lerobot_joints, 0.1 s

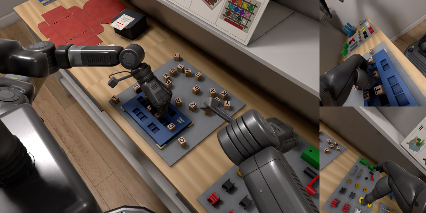R joints 131 59 -111 128 -103 74 -109, 433 -211 1032, 0 0 -100, 100 0 0, 96, tips 15 -12 123, 21 106 124, 4 106 125, -13 107 122, -28 104 102. L joints 58 56 -64 108 97 -62 -46, 407 160 824, 0 -4 -100, -5 100 -4, 4, tips 15 -33 124, 16 -59 125, 7 -45 63, -10 -43 56, -22 -42 51. Torso joints 250. Base. Camera 115 -338 1612, 32 52 -79, 77 -63 -11
{"right_j1.pos": 131.3, "right_j2.pos": 58.5, "right_j3.pos": -111.1, "right_j4.pos": 128.0, "right_j5.pos": -103.4, "right_j6.pos": 73.5, "right_j7.pos": -108.6, "right_grip.pos": 100, "right_thumb_x.pos": 15.0, "right_thumb_y.pos": -12.0, "right_thumb_z.pos": 123.1, "right_index_x.pos": 21.1, "right_index_y.pos": 105.6, "right_index_z.pos": 124.2, "right_middle_x.pos": 4.0, "right_middle_y.pos": 106.3, "right_middle_z.pos": 125.3, "right_ring_x.pos": -12.5, "right_ring_y.pos": 106.7, "right_ring_z.pos": 121.6, "right_little_x.pos": -28.1, "right_little_y.pos": 104.4, "right_little_z.pos": 102.2, "left_j1.pos": 58.0, "left_j2.pos": 55.5, "left_j3.pos": -64.0, "left_j4.pos": 107.9, "left_j5.pos": 96.9, "left_j6.pos": -61.9, "left_j7.pos": -46.1, "left_grip.pos": 4, "left_thumb_x.pos": 15.4, "left_thumb_y.pos": -33.0, "left_thumb_z.pos": 124.3, "left_index_x.pos": 15.9, "left_index_y.pos": -58.6, "left_index_z.pos": 125.3, "left_middle_x.pos": 6.8, "left_middle_y.pos": -44.8, "left_middle_z.pos": 63.2, "left_ring_x.pos": -9.8, "left_ring_y.pos": -42.7, "left_ring_z.pos": 55.9, "left_little_x.pos": -22.2, "left_little_y.pos": -41.7, "left_little_z.pos": 50.7, "t1.pos": 250.0, "forward.pos": 0.0, "left.pos": 0.0, "turn_left.pos": 0.0}

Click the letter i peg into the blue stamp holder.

{"right_j1.pos": 131.4, "right_j2.pos": 58.5, "right_j3.pos": -111.1, "right_j4.pos": 127.9, "right_j5.pos": -103.3, "right_j6.pos": 73.6, "right_j7.pos": -108.6, "right_grip.pos": 100, "right_thumb_x.pos": 14.9, "right_thumb_y.pos": -12.0, "right_thumb_z.pos": 123.1, "right_index_x.pos": 21.1, "right_index_y.pos": 105.6, "right_index_z.pos": 124.3, "right_middle_x.pos": 3.9, "right_middle_y.pos": 106.3, "right_middle_z.pos": 125.3, "right_ring_x.pos": -12.6, "right_ring_y.pos": 106.7, "right_ring_z.pos": 121.6, "right_little_x.pos": -28.2, "right_little_y.pos": 104.3, "right_little_z.pos": 102.2, "left_j1.pos": 57.9, "left_j2.pos": 55.5, "left_j3.pos": -64.1, "left_j4.pos": 107.9, "left_j5.pos": 96.8, "left_j6.pos": -62.0, "left_j7.pos": -46.1, "left_grip.pos": 0, "left_thumb_x.pos": 16.4, "left_thumb_y.pos": -43.5, "left_thumb_z.pos": 120.8, "left_index_x.pos": 17.4, "left_index_y.pos": -48.2, "left_index_z.pos": 121.3, "left_middle_x.pos": 6.7, "left_middle_y.pos": -44.8, "left_middle_z.pos": 63.0, "left_ring_x.pos": -9.8, "left_ring_y.pos": -42.8, "left_ring_z.pos": 55.8, "left_little_x.pos": -21.9, "left_little_y.pos": -41.7, "left_little_z.pos": 50.6, "t1.pos": 249.7, "forward.pos": 0.0, "left.pos": 0.0, "turn_left.pos": 0.0}
